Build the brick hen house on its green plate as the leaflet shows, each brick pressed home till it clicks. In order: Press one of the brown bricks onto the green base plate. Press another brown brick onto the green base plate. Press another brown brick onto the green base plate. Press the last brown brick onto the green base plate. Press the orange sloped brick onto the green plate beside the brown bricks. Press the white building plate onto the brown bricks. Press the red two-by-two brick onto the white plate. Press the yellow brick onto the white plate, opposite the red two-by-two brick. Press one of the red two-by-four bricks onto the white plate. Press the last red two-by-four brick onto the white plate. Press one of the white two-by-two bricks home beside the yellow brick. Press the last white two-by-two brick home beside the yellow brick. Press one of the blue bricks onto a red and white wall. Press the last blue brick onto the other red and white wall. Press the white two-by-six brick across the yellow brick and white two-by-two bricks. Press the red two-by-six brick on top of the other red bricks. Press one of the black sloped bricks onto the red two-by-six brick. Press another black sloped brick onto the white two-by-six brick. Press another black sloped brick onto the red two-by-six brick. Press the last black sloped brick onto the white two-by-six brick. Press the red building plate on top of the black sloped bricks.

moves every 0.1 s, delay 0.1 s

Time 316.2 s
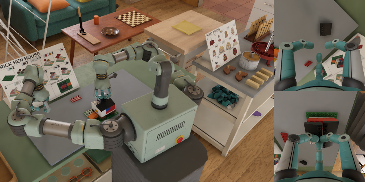C540 R465751526501600501523501403004t500490633i509505633m492505633e527691558 L388753499501600500404501471033t500524633i521487633m479487633e396702430

R502505499
hold
hold
hold
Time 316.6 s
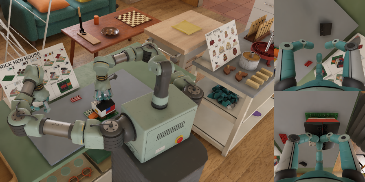C540 R465753526501600501523501403004t500490633i509505633m492505633e527692558 L388753499501600500404501471033t500524633i521487633m479487633e396702430

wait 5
R502499499500501500500
hold
R502500499
R501500500
R501501500
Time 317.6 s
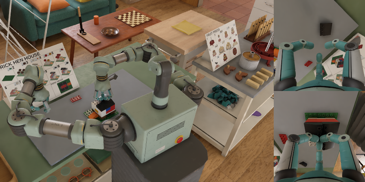C540 R465753526501600501522501402004t500490633i509505633m492505633e527693558 L388753499501600500404501471033t500524633i521487633m479487633e396702430

hold
R502501499
hold
hold
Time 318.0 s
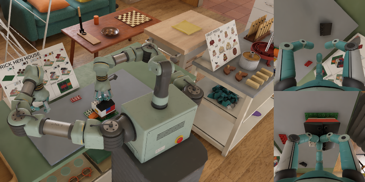C540 R465754526501600501522501402004t500490632i509505633m492505633e527693558 L388753499501600500404501471033t500524633i521487633m479487633e396702430

R502500500
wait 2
R502499500t500505497i493496495m507497496
Rt500500499i499500500m501500500
R502498500t500498500i501501500m499501500
R502497500t500497500i503502500m497502500
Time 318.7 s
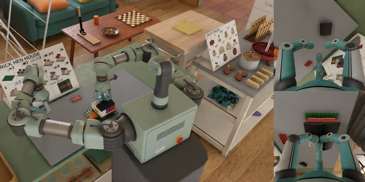C540 R465754525501600501522501402004t500489632i509505633m492505633e527693558 L388753499501600500404501471033t500524633i521487633m479487633e396702430

R501491500t500496500i504502500m496502500
R501486501m496502500
R500485506
R500488512
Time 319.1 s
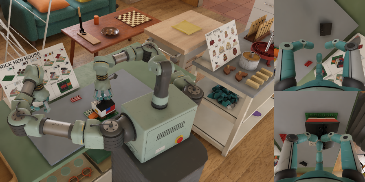C540 R465751526501600501522501402011t500486632i512507633m489507633e527691558 L388753500501600500404501471033t500524633i521487633m479487633e396702430

R499491517
R499492518
R500494512
R501496506
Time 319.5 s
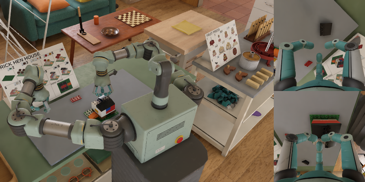C540 R464748531501600501522501402013t500485632i512507633m488507633e528689558 L388753499501600500404501471033t500524633i521487633m479487633e396702430

R501498501500500500500
hold
hold
Rt500505505i492495501m508495501
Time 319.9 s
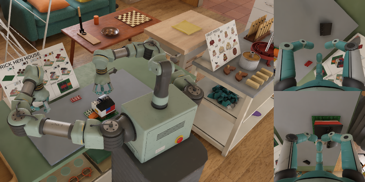C540 R464747532502600501522500402013t500485632i512507633m488507633e529688558 L388753499501600500404501471033t500524633i521487633m479487633e396702430

Rt500512504
Rt500513502i492495501m508495501
Rt500516497i491495500m508495500
Rt500513496i491495500m508495500
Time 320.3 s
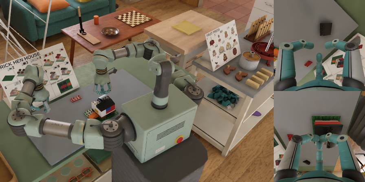C540 R464748532502600501522500402000t500493637i507504635m493504635e529688558 L388753499501600500404501471033t500524633i521487633m479487633e396702430

Rt500512496i492494500m508494500
Rt500510496i492494500m508494500
hold
Rt500510495m508494497
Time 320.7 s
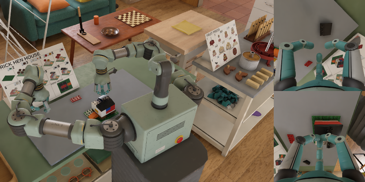C540 R464748532501600501522500402000t500495642i506505642m494505641e529688558 L388753499501600500404501471033t500524633i521487633m479487633e396702430

Rt500508497
Rt500507497
hold
hold
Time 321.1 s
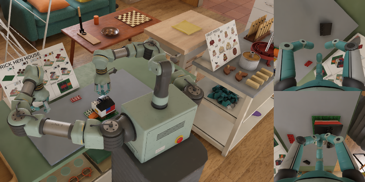C540 R464748532501600501522500402000t500495644i506505644m494505644e529688558 L388753499501600500404501471033t500524633i521487633m479487633e396702430

R502507499
R502515499
R502520499
R502518500
R501514500i491493494
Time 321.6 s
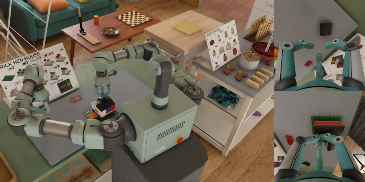C540 R464752532502600501522500402000t500495644i506505644m494505644e529691559 L388753499501600500404501471033t500524633i521487633m479487633e396702430

R502515500i486490490
R503515500m514491491
R503516500m514491491
Rm514492491
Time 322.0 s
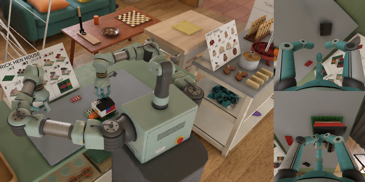C540 R464753532501600501522501402000t500494645i505503642m494503642e529693559 L389752499501600500404501471033t500524633i521487633m479487633e396702430

R503513500i491494494m512493492
R503510500
R502505501
R502501501
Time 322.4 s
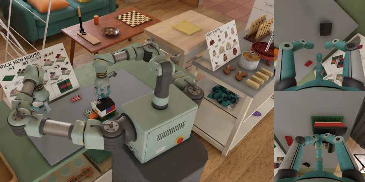C540 R464753532501600501522500402000t500493645i505503642m494503642e528693559 L388753499501600500404501471033t500524633i521487633m479487633e396702430

R502497501
R503491499
R504486498
R504484497
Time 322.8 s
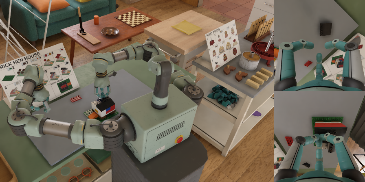C540 R464752533502600501522500402000t500493645i506503643m494503643e528692559 L388753500501600500404501471033t500524633i521487633m479487633e396702430

R503487498
R502492499
hold
R501498500
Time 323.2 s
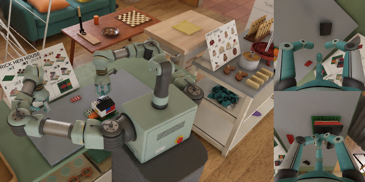C540 R464749532501600501522500402000t500493645i506503643m494503643e529689558 L388752499501600500404501471033t500524633i521487633m479487633e396702430

hold
hold
R507494503t500502495i500500494m501499493 L499503497
R514490507t500486490i517510493m483510494 L496510496
R526488515t500483489i517510493m482511494 L494521494
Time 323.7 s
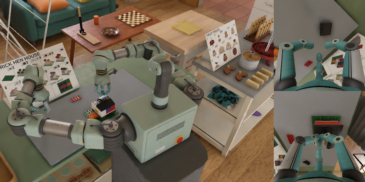C540 R465748532502600501522500402000t500493644i506504642m494503642e529689558 L388753499501600500404501471033t500524633i521487633m479487633e396702430

R536489520i512507494m488507494e535497517 L494528495500500501500
R548491528e549500522 L496529496
R556493533t500499497 L499523498
R562495537t500499499 L501514499
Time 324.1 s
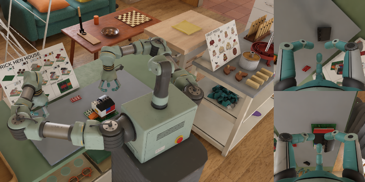C540 R475745539501600501522501402030t500477633i520512633m480512633e540687564 L386762498500600500404500471033t500524633i521487633m479487633e396707428

R563497537500500500500 L501508499
R563498537
R563500536
R563501537
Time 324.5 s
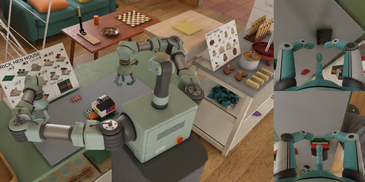C540 R496744552500600501522501402031t500476632i520512633m480512633e564687570 L385766497500600500404500471033t500524633i521487633m479487633e396709427

R563503536
R562505537500500500500
R561507536
R556510533
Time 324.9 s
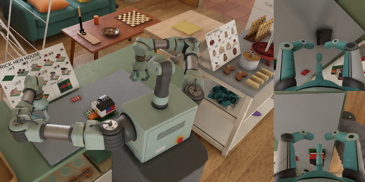C540 R518745565500600500522500402031t500476632i520512633m480512633e588688571 L385766497500600500404500471033t500524633i521487633m479487633e396709427

R549511529500500500500
R538513522
R527513515
R515511508
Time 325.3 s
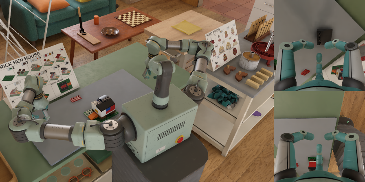C540 R535749576500600500522500402031t500476632i520512633m480512633e605691567 L386766497500600500404500471033t500524633i521487633m479487633e396710427

R507507504
L501499499
hold
hold
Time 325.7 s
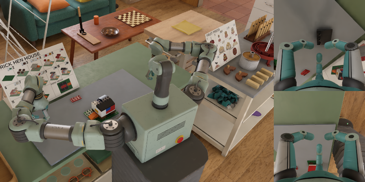C540 R539752578500600500522500402031t500476632i520512633m480512633e609693566 L385766498500600500404500471033t500524633i521487633m479487633e396710428

hold
hold
hold
R500499498 L500499499
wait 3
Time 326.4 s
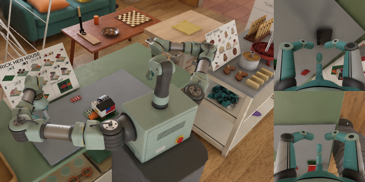C540 R539752578500600500522500402031t500476632i520512633m480512633e609693566 L385766497500600500404500471033t500524633i521487633m479487633e396710427

L501505499t500495500i496502500m504503500
L501511499i496503500m505503500
L501515499t500495500i496503500
L500512500t500496500i496503500m504503500
L500508499t500500499i498501499m503501498
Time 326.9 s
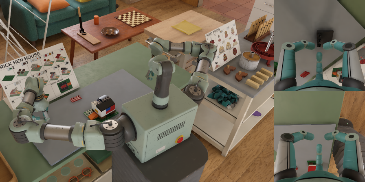C540 R539752578500600500522500402031t500476632i520512633m480512633e609693566 L386769497500600500404500471024t500519633i518490633m483490633e396711427

L501504499t500497497i494503496m507504495
L501501499t500500499i498501499m502501499
Lt500496498i494503497m505503497
Lt500500502i501499502m498499503
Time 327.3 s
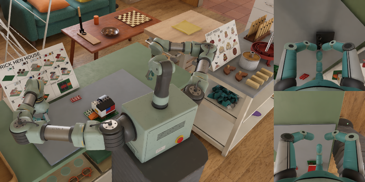C540 R539752578500600500522500402031t500476632i520512633m480512633e609693566 L385772497500600500404500471015t500517631i513492631m488493631e396713427

Lt500498500i498501499m502501499
Lt500501502i503499503m497498503
Lt500497501i498501502m502501502
Lt500496501i498502502m502502502
Lt500495500i496502500m504503500
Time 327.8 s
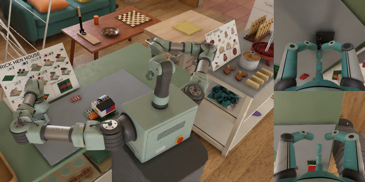C540 R539752578500600500522500402031t500476632i520512633m480512633e609693566 L385772497500600500404500471012t500514633i512493633m488493633e396713427

L501498500t500495500i495503500m505503500
Lt500495500i495503500m505503500
Lt500500499i499500500m501500500
L501500499t500497497i495503495m505502495
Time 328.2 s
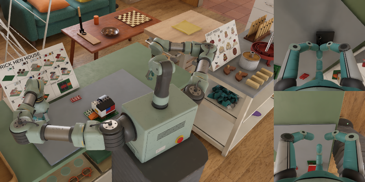C540 R539752578500600500522500402031t500476632i520512633m480512633e609693566 L385772498500600500404500471004t500510634i509495634m492496634e396713428

hold
Lt500495498i494504496m506503496
Lt500495498i493504496m507504496
Lt500494497i492505495m507504495
Li492505494m508505494
Lt500493495i491506493m509505493
L501498499
L501496499t500492495i489506492m510506492
L501489499t500491494i489507491m511506491
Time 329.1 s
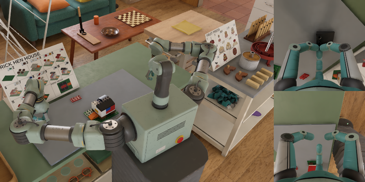C540 R539752578500600500522500402031t500476632i520512633m480512633e609693566 L386772498500600500404500471004t500510633i509495633m492495633e396713428

L502481500
L506470501500502500500i488508489m512507490
L513463503500504500500t500490493i487508489
L526458507500507500500m513508489
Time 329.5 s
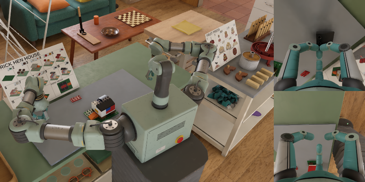C540 R539752578500600500522500402031t500476632i520512633m480512633e609693566 L386767498500600500404500471004t500510633i509495633m492495633e396710428

L539457512500509500500
L550462516500511500500
L556468517500512500500
L559475518500512499500
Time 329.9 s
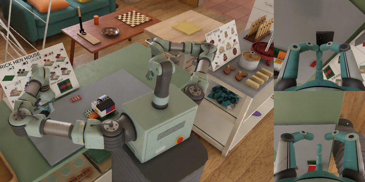C540 R539752578500600500522500402031t500476632i520512633m480512633e609693566 L397753501500600500402500481003t500510633i509495633m492495633e396703431

L561480518500512499500
R500498499 L561484519500512499500
L563488519500513500500
L563491519500513500500
